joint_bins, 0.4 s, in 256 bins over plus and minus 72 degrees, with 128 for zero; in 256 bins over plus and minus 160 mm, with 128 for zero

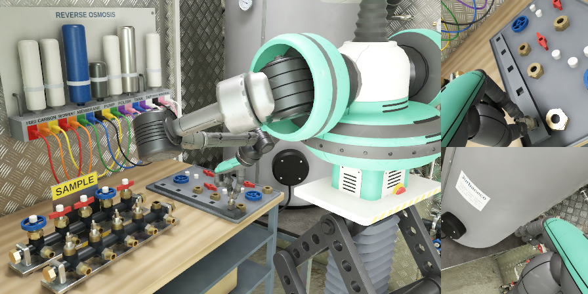R joints 66 118 -15 137 106 -94 58, 265 -355 486, -1 0 -100, 88 -48 -1, 96, tips 15 -12 123, 21 106 124, 4 106 125, -13 107 122, -28 104 102. L joints 65 37 -99 121 22 -92 108, 377 72 71, 0 1 -100, -96 -28 0, 0, tips 15 -33 125, 17 -51 125, 7 -44 73, -10 -40 65, -21 -39 59. Torso joints 335. Base. Camera -505 753 597, 77 -56 -32, -58 -81 1

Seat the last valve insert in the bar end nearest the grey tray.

128 128 128 128 128 128 128 255 128 128 128 128 128 128 128 128 128 128 128 128 128 128 128 138 152 133 141 139 135 117 0 129 126 127 128 130 127 128 128 126 128 128 126 129 127 125 128 128 128 128
